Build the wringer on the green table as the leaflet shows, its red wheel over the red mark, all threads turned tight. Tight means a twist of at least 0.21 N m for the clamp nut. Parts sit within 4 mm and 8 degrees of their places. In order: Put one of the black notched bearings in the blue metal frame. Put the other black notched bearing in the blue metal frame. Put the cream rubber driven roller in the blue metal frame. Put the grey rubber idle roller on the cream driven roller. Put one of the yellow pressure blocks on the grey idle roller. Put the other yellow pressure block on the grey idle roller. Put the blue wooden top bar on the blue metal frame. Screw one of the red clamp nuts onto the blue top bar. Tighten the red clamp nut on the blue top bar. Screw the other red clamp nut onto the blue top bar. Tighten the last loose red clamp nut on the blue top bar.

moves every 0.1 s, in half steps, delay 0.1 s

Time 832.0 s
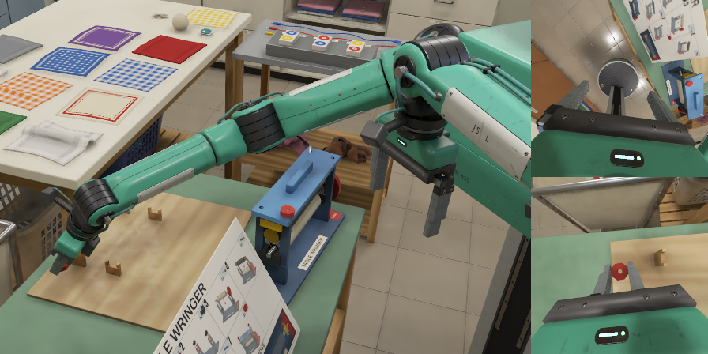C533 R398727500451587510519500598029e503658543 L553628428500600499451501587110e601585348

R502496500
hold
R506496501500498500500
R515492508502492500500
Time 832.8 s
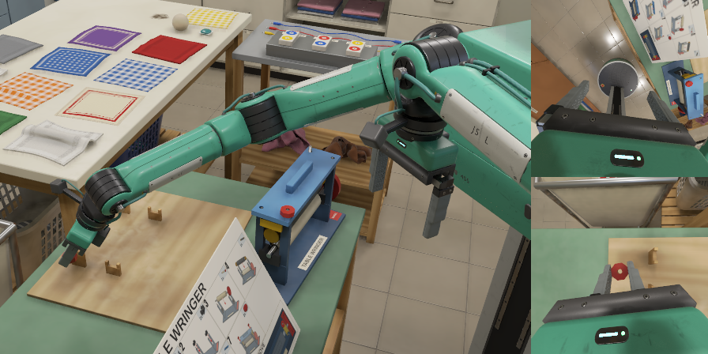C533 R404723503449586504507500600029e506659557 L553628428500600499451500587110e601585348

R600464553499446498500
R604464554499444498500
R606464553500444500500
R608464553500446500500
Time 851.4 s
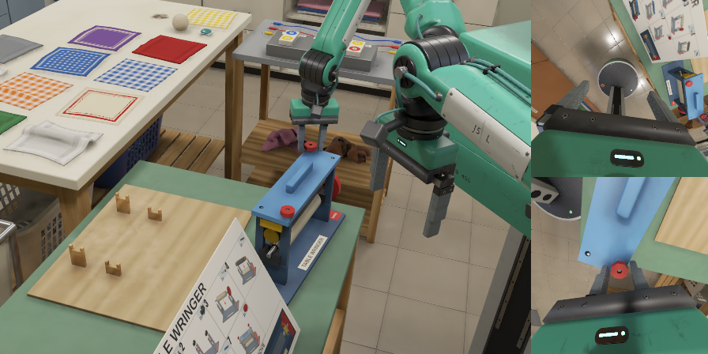C533 R536696580500600501403500476039e578572626 L553628428500600499451501587110e601586348

R502498500500392498500
R502498500500392498500
R502498499500390500500
R502498499500392500500e484486488
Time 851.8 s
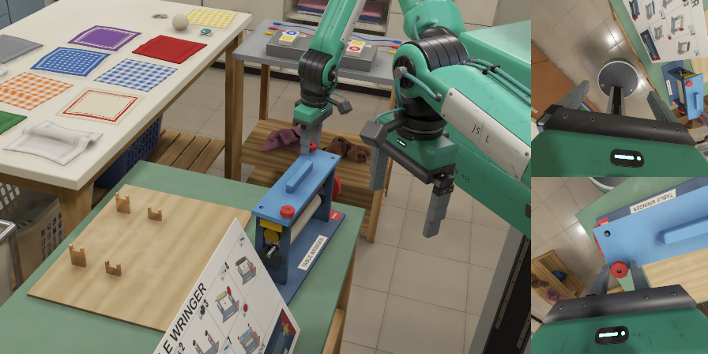C533 R536696580500600501452501412039e574568624 L553628428500600499451501587110e600585348

R502496500500390498500
R504496501500394498500
R504498499500408500500
R502500499500426500500
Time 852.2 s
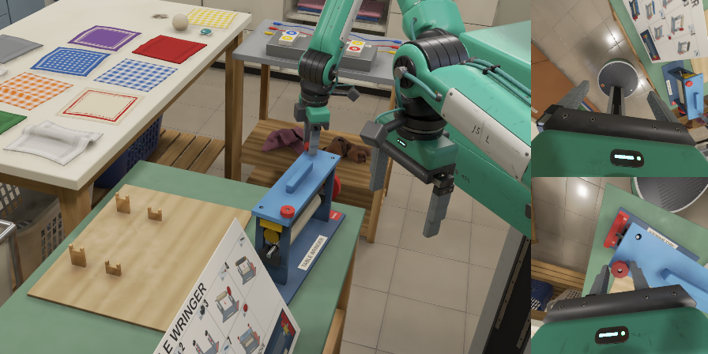C533 R536696580500600501530501405039e570564620 L553628428500600499451501587110e601586348

R502498499500458500500
hold
hold
hold
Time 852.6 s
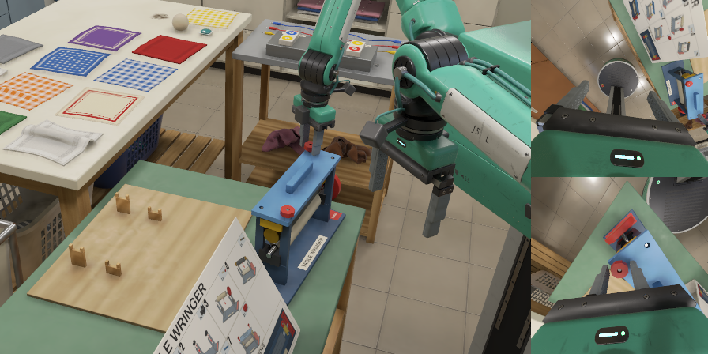C533 R536696580500600500554500416039e568562618 L553628428500600499451501587110e601586348

R502498500500502500461
R502498500500508500500
R502498500502532500500
R502498500502560500500
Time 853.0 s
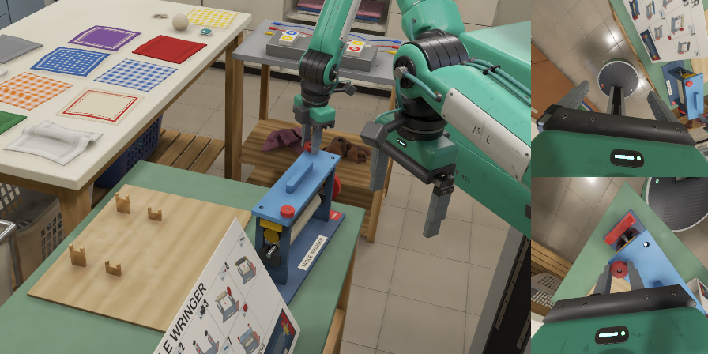C533 R536696580500600501549500413029e568562618 L553628428500600499451501587110e601586348

R502498500500588502500e520522519
R502498500500606502500
R502498500500612502500
R502498500501612502500
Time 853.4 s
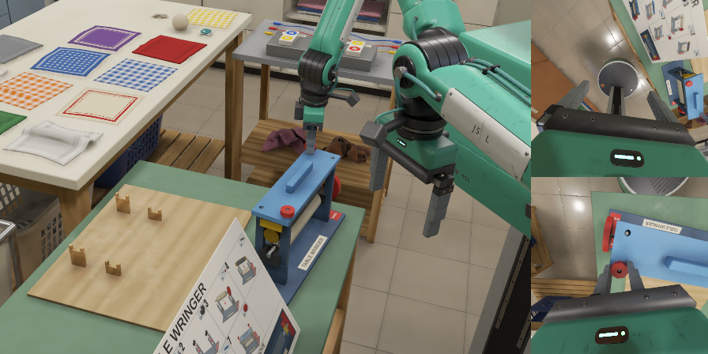C533 R536696580501600501482501402029e572566622 L553628428500600499451501587110e600585348

R502498499501614504500e520524517
R502498499501614504500
R502498499501612502500
R502498499500614502500
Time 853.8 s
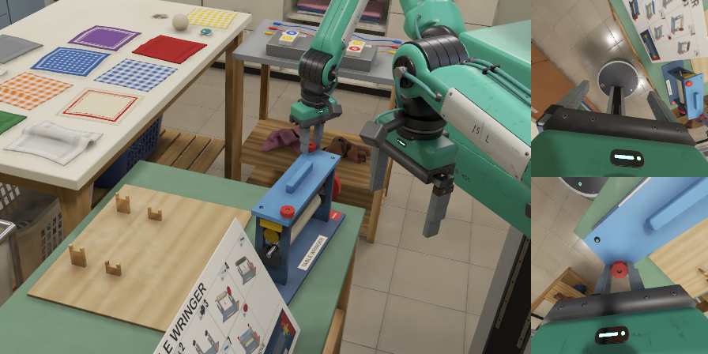C533 R536696580501600501414501449029e576570625 L553628428500600499451501587110e600585348

R502498499501614504500e518524513
R502498499501612502500
R500498498499612504500
R500498498499614504500
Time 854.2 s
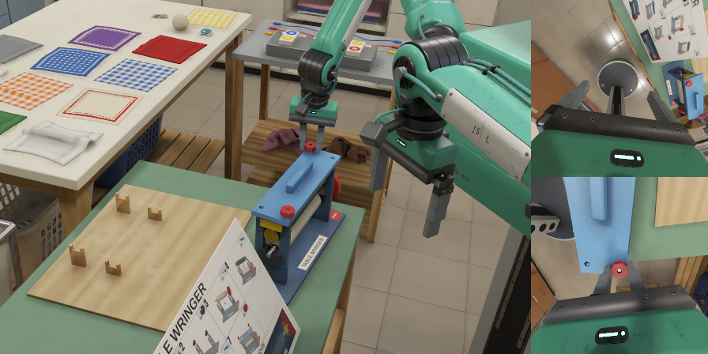C533 R536696580501600501405501532029e580574628 L553628428500600499451501587110e601586348

R500500498501614504500e517522514
R500500498501614504500
R500498500501612504500
R500498500501614504500
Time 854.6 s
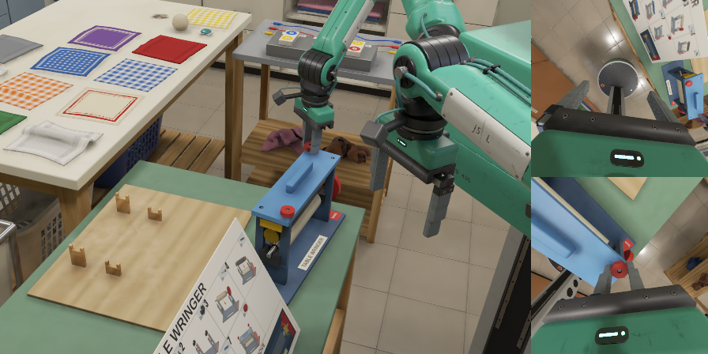C533 R536696580501600500463500593029e583578630 L553628428500600499451501587110e601586348

R500498500501614504500e513522507
R500498500501614504500
R500500500501614502500
R500500500501612502500e512524509
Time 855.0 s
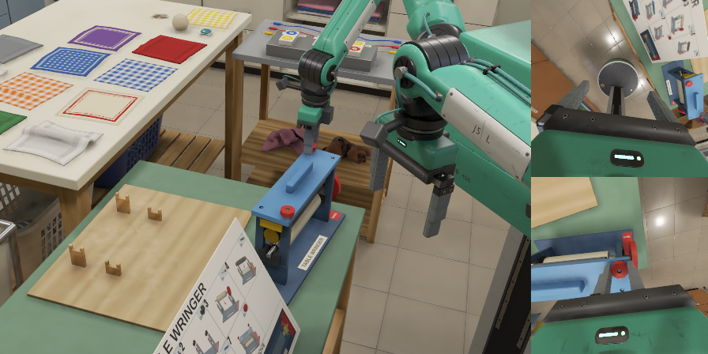C533 R536696580501600500547500588029e586582632 L553628428500600499451501587110e601586348

R502500500501612502500
R502500500501614502500
R502500500501614502500e509522506
R502500500501606502500
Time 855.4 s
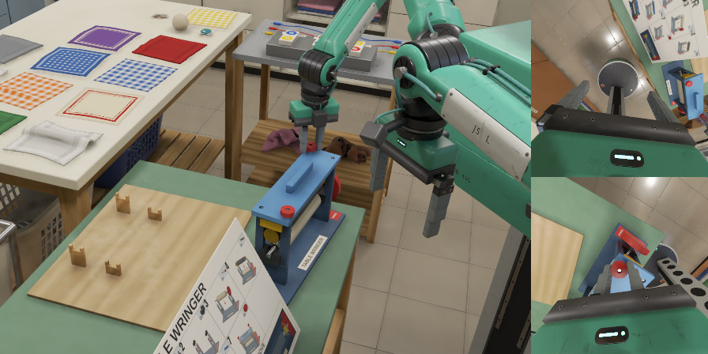C533 R536696580501600500598499521029e589586633 L553628428500600499451501587110e600586348

R502500500501570502500
R502498500501532502510
hold
R502500500502494500500
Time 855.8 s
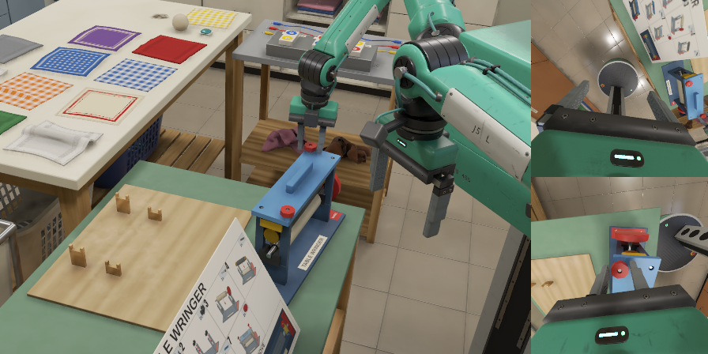C533 R536696580500600500597500477039e590589634 L553628428500600499451501587110e600585348

R502498499500466500500
R502498499500436500500
R504498499500410500500e491490496
R502498499500392500500
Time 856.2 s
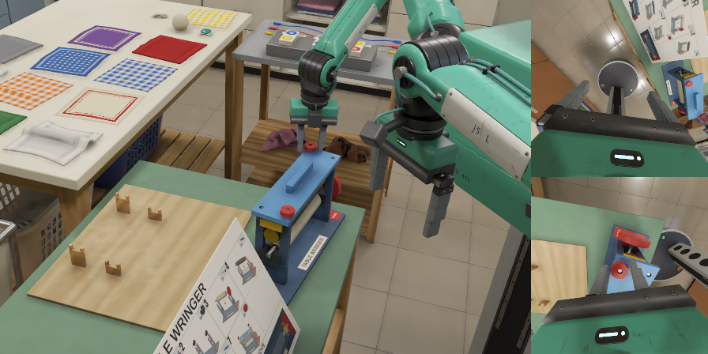C533 R536696580500600501599500511039e589587633 L553628428500600499451501587110e600585348

R502496500500386500500
R504498501500382498500e485484494
R502498500502382499500
R502498499500384500500
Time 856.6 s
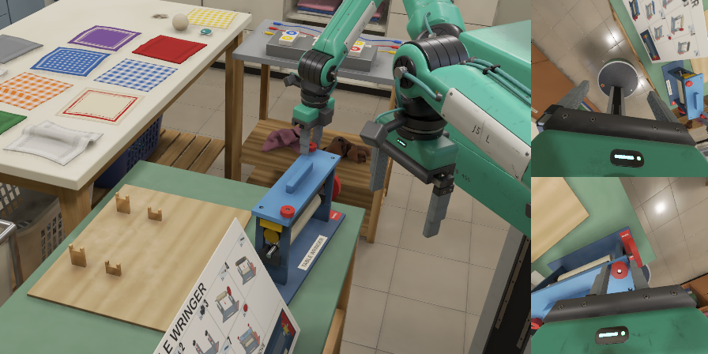C533 R536696580500600501555499584039e587584632 L553628428500600499451501587110e601585348

R502498499500384500500
R504498499500384498500e489486495
R502498499500384498500
R502498500500382500500
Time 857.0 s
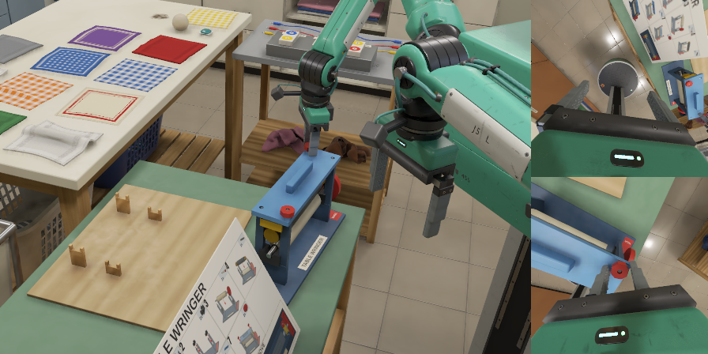C533 R536696580500600501470499595039e584580630 L553628428500600499451501587110e601586348

R502498500500382500500
R502498499500384498500
R502498499500384498500e483486492
R502498499500382498500
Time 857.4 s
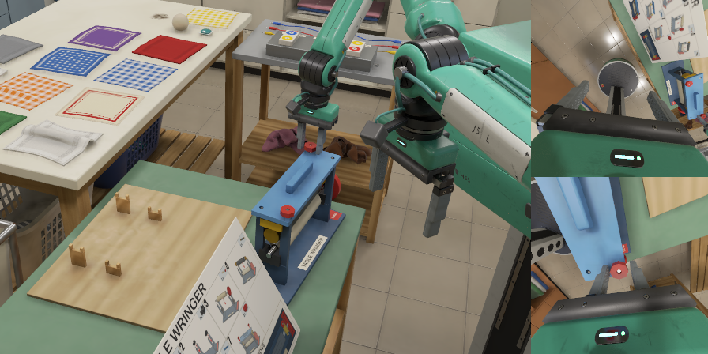C533 R536696580500600501407500536039e580575628 L553628428500600499451501587110e601586348

R502498499500384498500
R504498501500384498500
R502498500500382500500e484484490
R502498499500382498500
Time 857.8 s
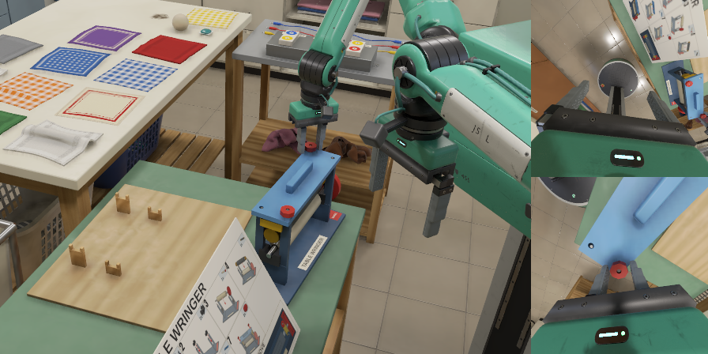C533 R536696580500600501413501450039e576571626 L553628428500600499451501587110e601586348

R502498499500382498500
R502498500500382498500
R502498500500384498500e483484486
R504498499500388498500
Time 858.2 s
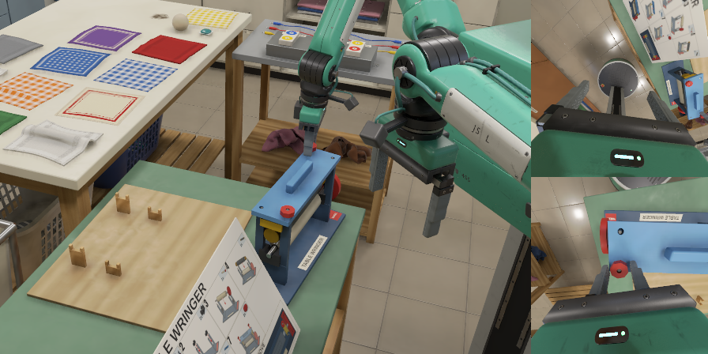C533 R536696580500600501486501401039e572567622 L553628428500600499451501587110e600585348

R504498499500400500500
R502498499500420500500
R502498499500456500500
R502498500500486500500
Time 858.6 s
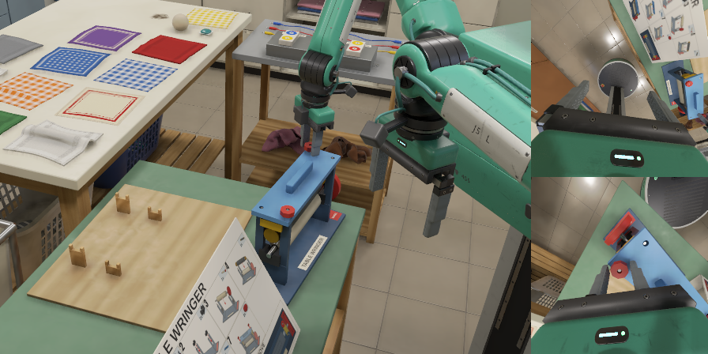C533 R536696580500600501551501414039e568563619 L553628428500600499451501587110e601586348

hold
hold
R504498499500502500461
R504498499500508500500
R502498499500532500500
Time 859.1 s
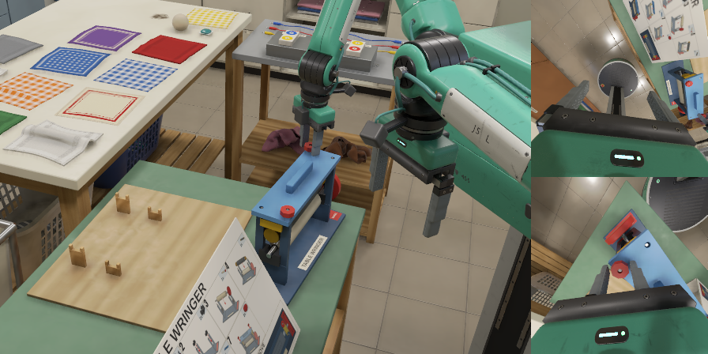C533 R536696580500600501553501415038e568563619 L553628428500600499451501587110e601586348

R502498500500560500500
R502498500500588502500
R502498500501604502500e521524522
R502498500500612502500
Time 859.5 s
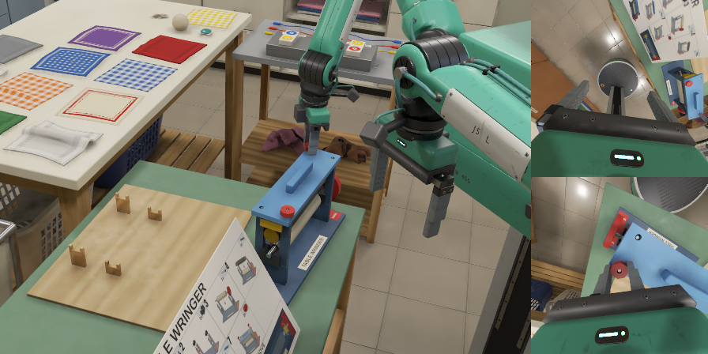C533 R536696580500600501513500401029e570565621 L553628428500600499451501587110e601586348

R502498500500612502500
R502498499501612502500
R502498499501612504500
R502498499501614504500e520524517
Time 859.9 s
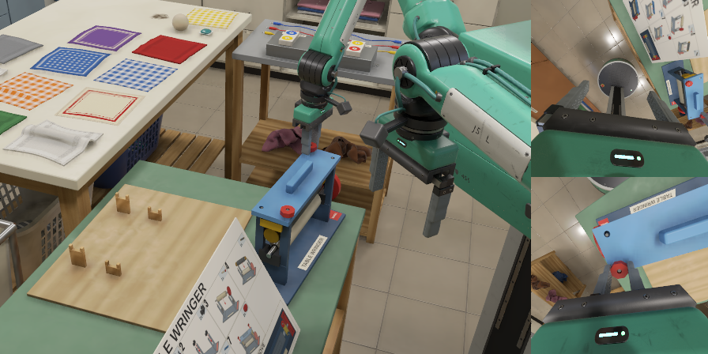C533 R536696580501600501434501425029e574569624 L553628428500600499451501587110e601586348

R502498499500614502500
R502498499499614504500
R502498499499612504500
R500498498501614504500e518522513
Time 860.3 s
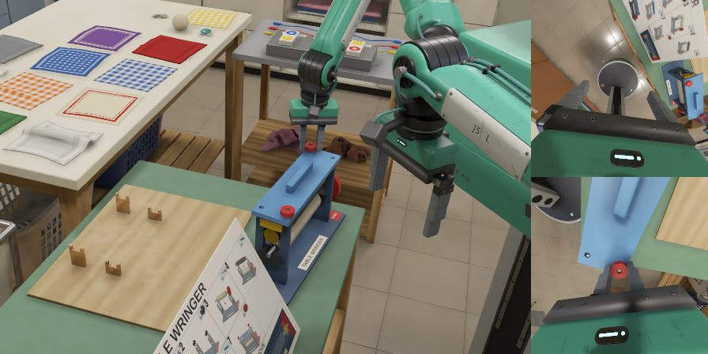C533 R536696580501600501400501502029e578573627 L553628428500600499451501587110e601585348

R500498498501614504500
R500498498501612504500
R500498498501614504500
R500498500501612504500e516522510
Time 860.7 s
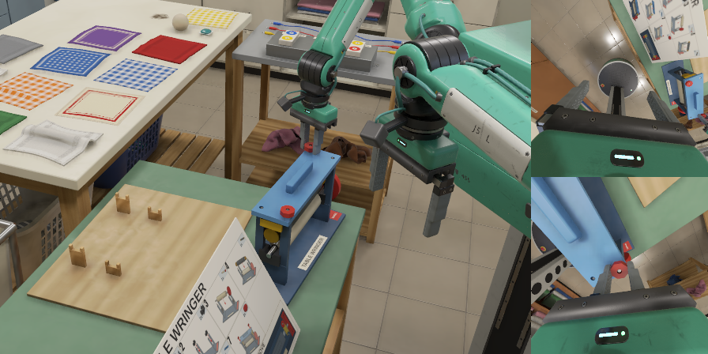C533 R536696580501600500437501577029e582577629 L553628428500600499451501587110e601586348

R500498500501612504500
R500498500503612503500
R500498500501614502500e512522509
R500498500501612502500
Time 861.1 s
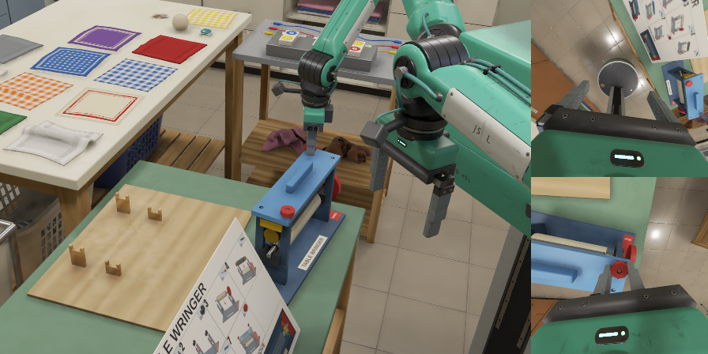C533 R536696580501600500517500598029e585581631 L553628428500600499451501587110e601586348

R500498500501614502500
R500498500503614503500e512522509
R502498500503614503500
R502498500501612502500
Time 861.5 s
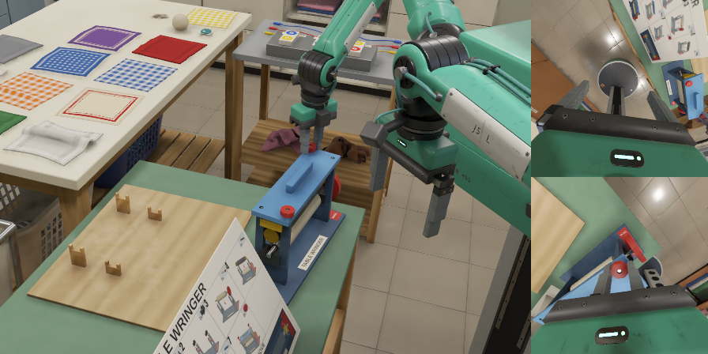C533 R536696580501600500586499551029e588586633 L553628428500600499451501587110e600586348

R502498500501606502500e513520507
R502498500501572502500
R502498500501532502510
hold
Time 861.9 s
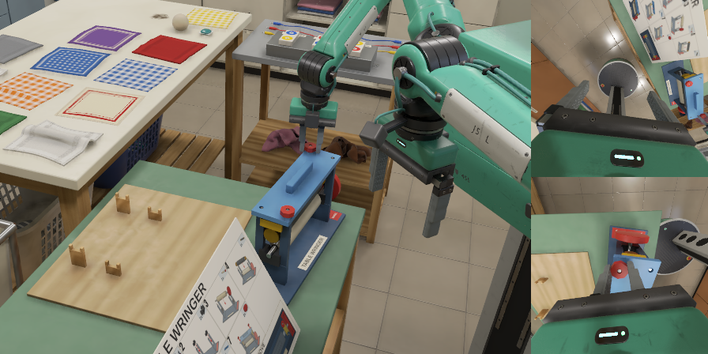C533 R536696580501600500598499481029e590590634 L553628428500600499451501587110e601586348

R502498500501494502500
R502498500500466502500
R502498499500438500500
R502498499500412500500
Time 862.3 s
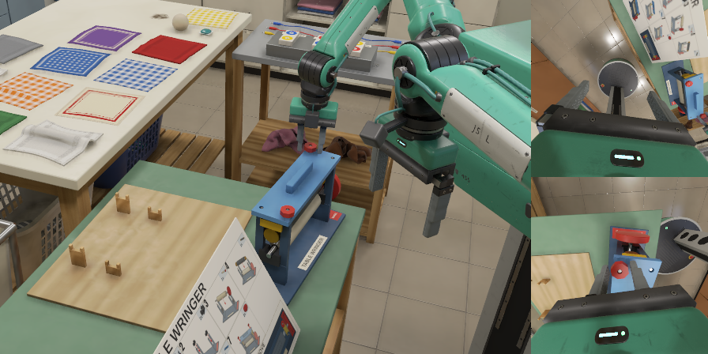C533 R536696580500600500599500488039e590589634 L553628428500600499451501587110e600586348

R502498499500392500500e487486495
R502498500502384499500
R502498499500384498500
R502498499500384500500e487484493
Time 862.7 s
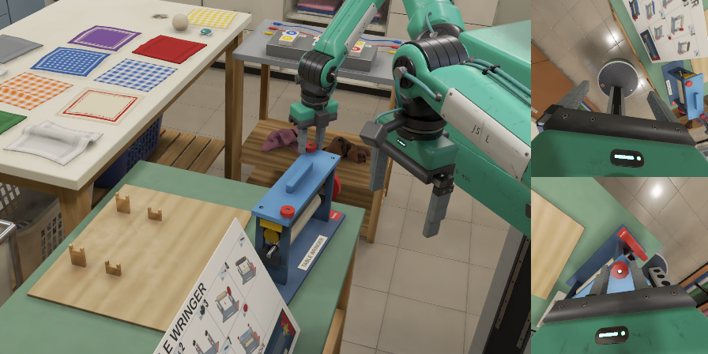C533 R536696580500600501579499561039e587585633 L553628428500600499451501587110e600585348

R504498501500382500500
R504496501500382500500
R502496500500384498500e485484494
R502498499500384498500
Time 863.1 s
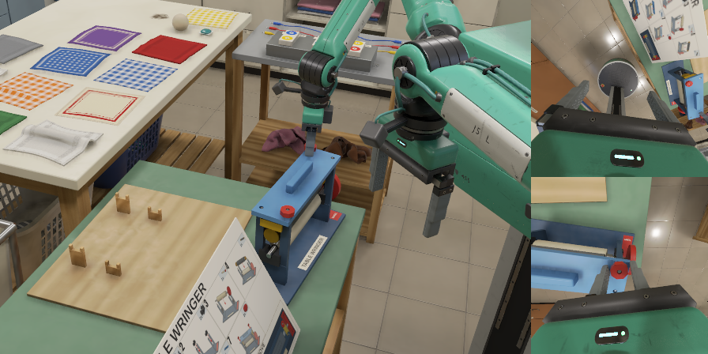C533 R536696580500600501502499600039e585580631 L553628428500600499451501587110e601586348

R502500499500382498500
R502498499500382500500
R502498499500384500500e485484492
R504498499500382498500
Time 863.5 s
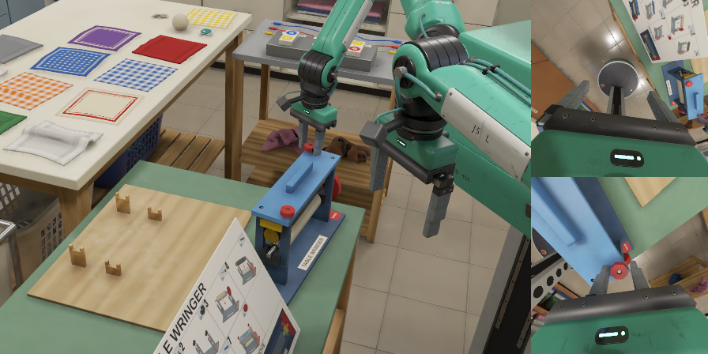C533 R536696580500600501424499565039e581576629 L553628428500600499451501587110e600585348

R502498500500382498500
R502498500500384498500e484484490
R502498499500384498500
R502498499500382498500
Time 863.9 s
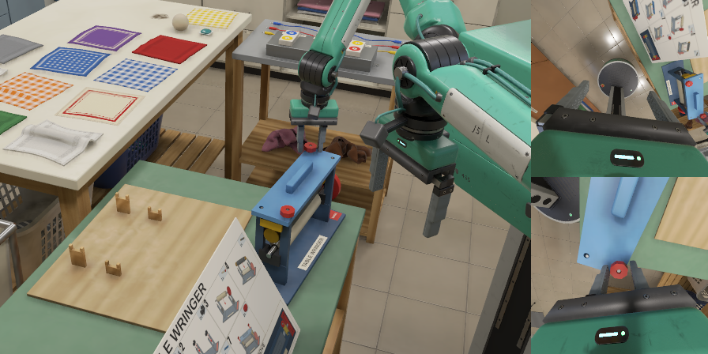C533 R536696580500600501402500481039e577572627 L553628428500600499451501587110e601585348

R502498499500384500500
R502498499500384500500e482484487
R504498501500384498500
R504498501500384498500
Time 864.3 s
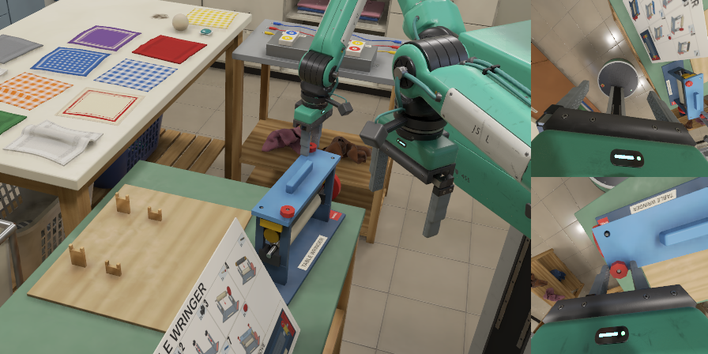C533 R536696580500600501454501411039e573568624 L553628428500600499451501587110e601586348

R502498499500384498500
R502498499500400498500
R502498500500420500500e486490490
R502498500500454500500
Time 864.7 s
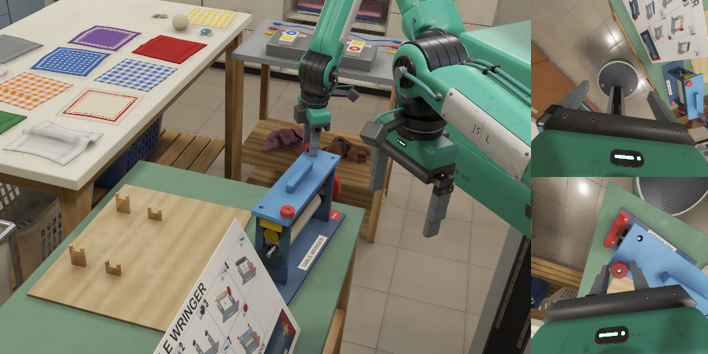C533 R536696580500600501535501406039e568564619 L553628428500600499451501587110e601586348

R504498501500484500500
hold
hold
R502498499502502500461
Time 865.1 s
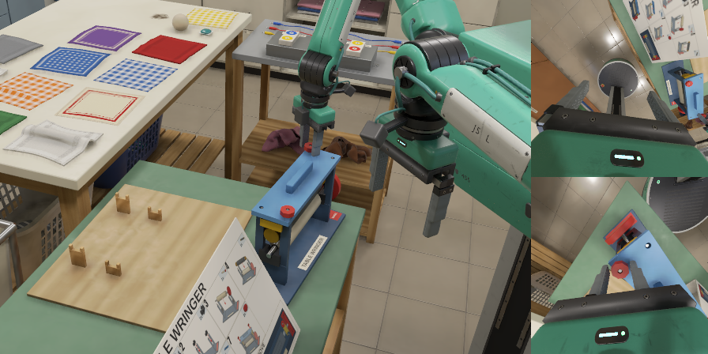C533 R536696580500600500554500416039e567563619 L553628428500600499451501587110e600585348

hold
R502498499500500500500
hold
R502498500500506500500
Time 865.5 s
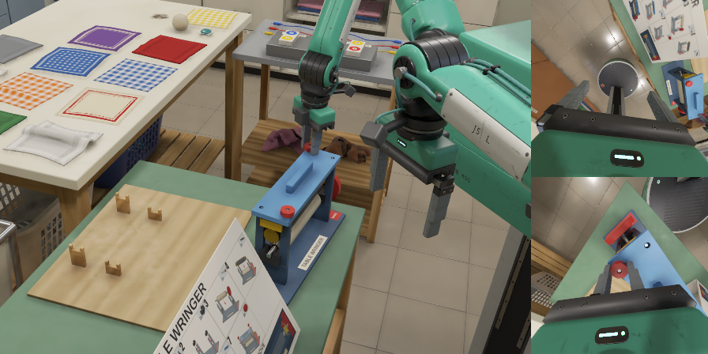C533 R536696580500600501553501415029e567563619 L553628428500600499451501587110e601585348

R502498500500534500500
R502498500500568502500
R502498500500592502500
R502498500500606502500
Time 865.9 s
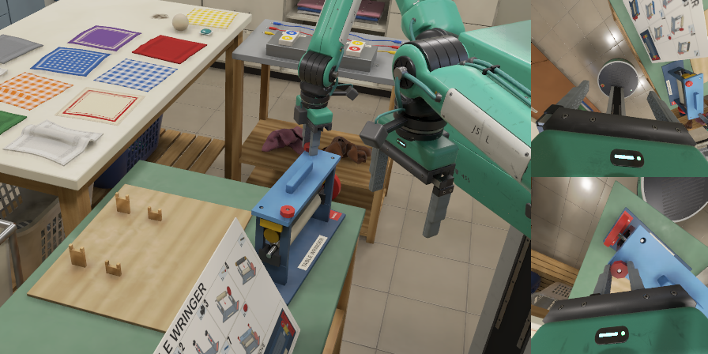C533 R536696580500600501529501404029e569564620 L553628428500600499451501587110e600585348

R502498500499612504500e524524518
R502498499499612504500
R502498499501610504500
R502498499501612504500
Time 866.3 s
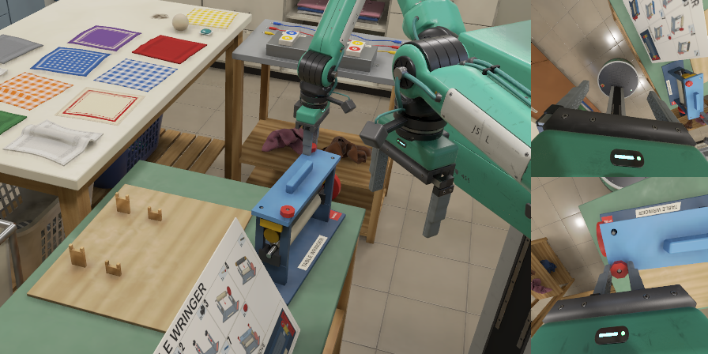C533 R536696580501600501449501414029e573569624 L553628428500600499451501587110e601586348

R502498499499612504500e521524515
R502498499499612504500
R502498499499614504500
R502498499499614504500
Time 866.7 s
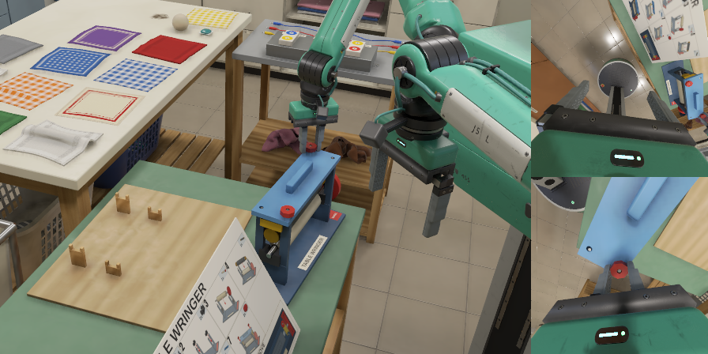C533 R536696580501600501402501481029e577573627 L553628428500600499451501587110e601585348

R500498498501612504500
R500498498501610504500e518524513
R500498498501612504500
R500498498501614504500
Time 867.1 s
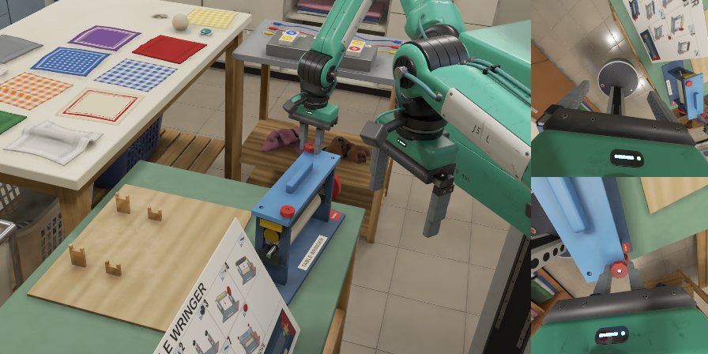C533 R536696580502600501422501562029e581577629 L553628428500600499451501587110e601586348

R500498498501614504500
R500498500503612505500e516522510
R500498500503612505500
R500498500501608502500
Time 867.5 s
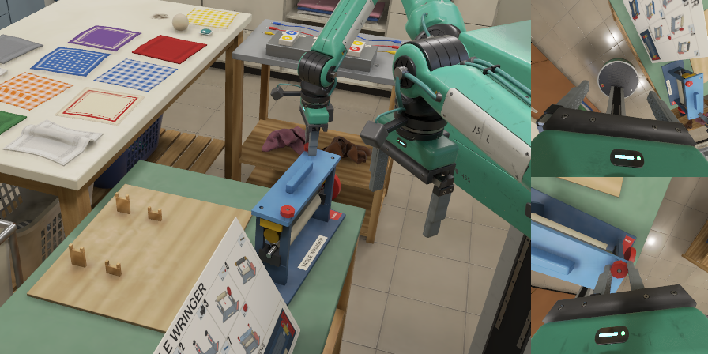C533 R536697580501600500496500600029e584581631 L553628428500600499451501587110e601586348

R500498500501596502500
R500498500501582502500e509518506
R500498500501568502500
R500498500501554502500
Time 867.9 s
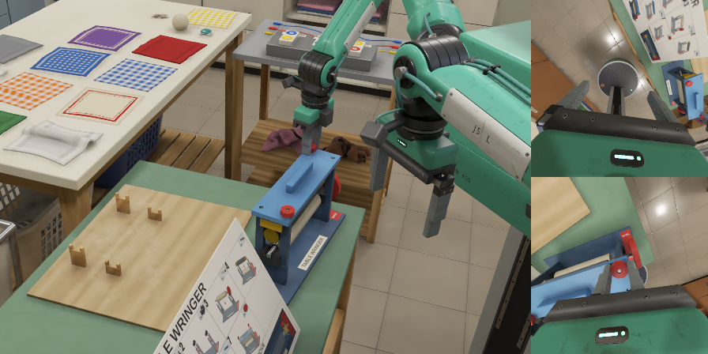C533 R536697580501600500564499577029e587584632 L553628428500600499451501587110e601586348

R500498502501540502500
R500498502501530502500
R500498502501522502500
R500498502501516502500
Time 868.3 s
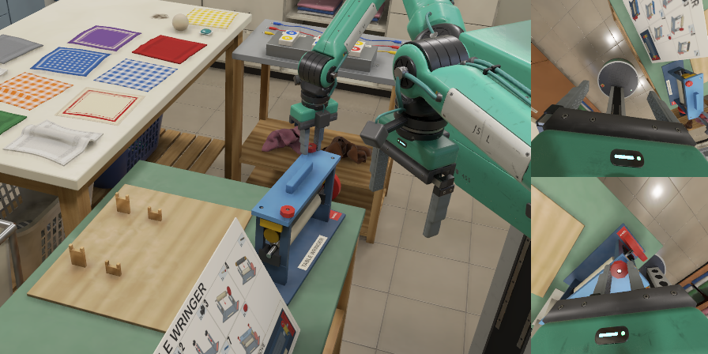C533 R536697580501600500585499552029e588586633 L553628428500600499451501587110e600586348

hold
hold
R502498499500500500500
hold
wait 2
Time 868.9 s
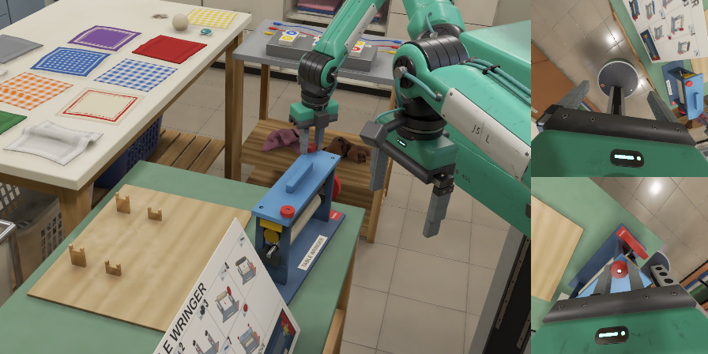C533 R536697580501600500588499547029e588586633 L553628428500600499451501587110e600586348

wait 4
R502498499500500500517
hold
hold
hold
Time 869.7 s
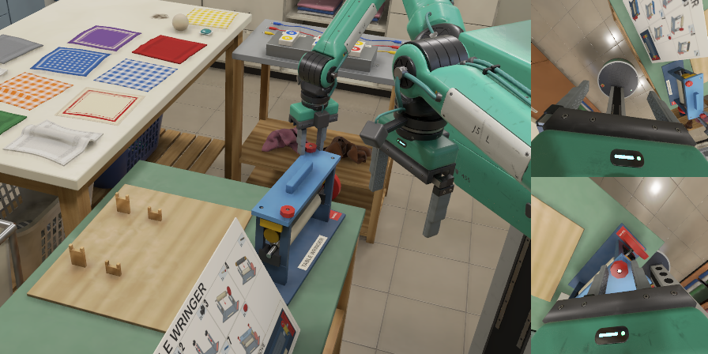C533 R536697580501600500588499547046e588586633 L553628428500600499451501587110e601586348

hold
R504490501502502500500
R501478502
R502454500
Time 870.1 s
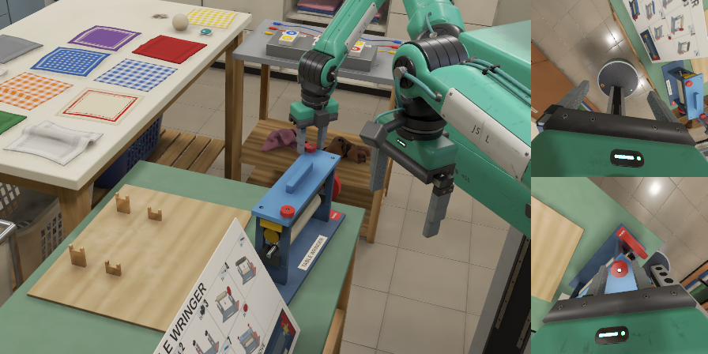C533 R536695580501600501589499546046e588586633 L553628428500600499451501587110e601586348

R502428499
R504414499
R504414499e557482493
R504428499
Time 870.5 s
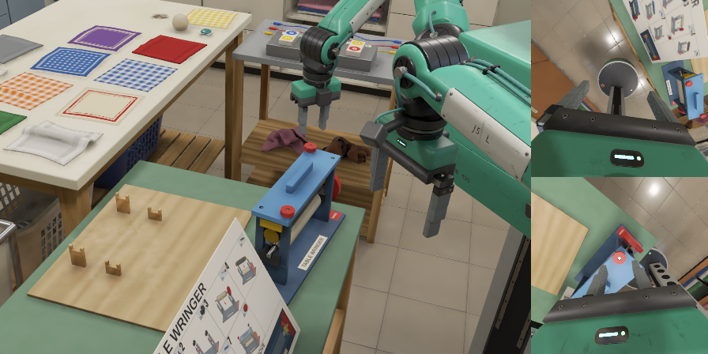C533 R536680580500600501589499546046e597580631 L553628428500600499451501587110e601586348

R504446501
R502466500
R502482499
R502490499
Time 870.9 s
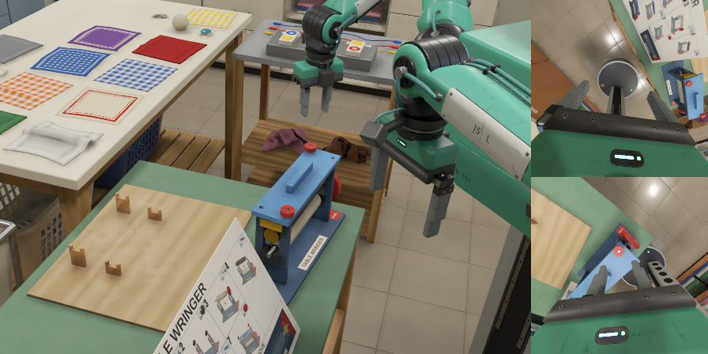C533 R536670580500600501589499546046e605578630 L553628428500600499451501587110e600586348

hold
hold
hold
hold
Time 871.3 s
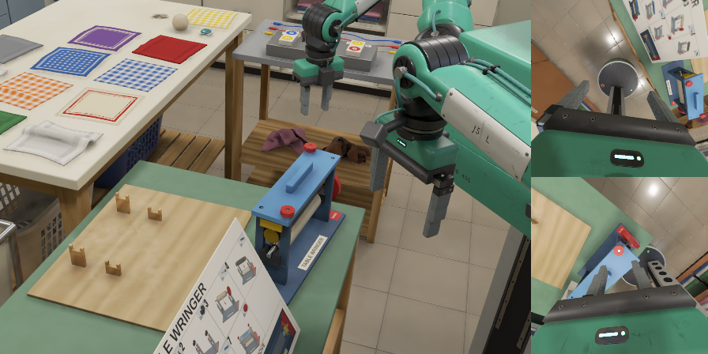C533 R536669580500600501589499546046e606578629 L553628428500600499451501587110e600586348

hold
hold
hold
hold
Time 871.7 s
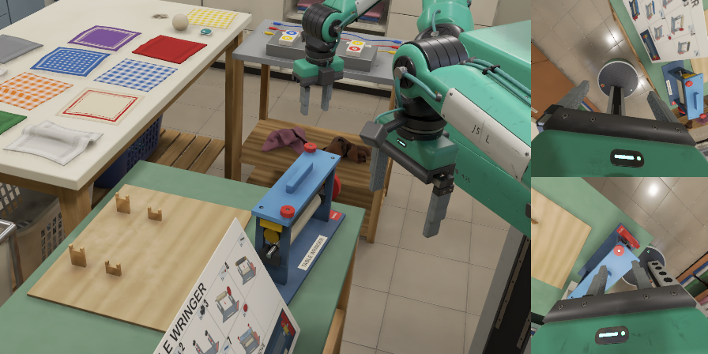C533 R536669580500600501589499546046e606578629 L553628428500600499451501587110e600586348

hold
